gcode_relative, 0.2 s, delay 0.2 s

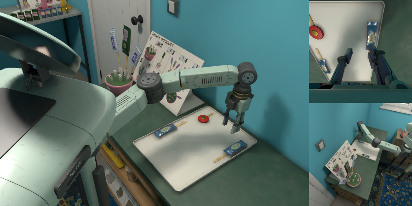R 647 -467 118, -8 6 -99, -58 -81 -1, 45. Base. Camera -305 -457 923, 75 26 -61, 33 -94 0

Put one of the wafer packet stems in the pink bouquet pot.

G91 G1 X-3.0 Y-9.0 Z-10.9 A0.9 B1.1 C0.4 S44.8
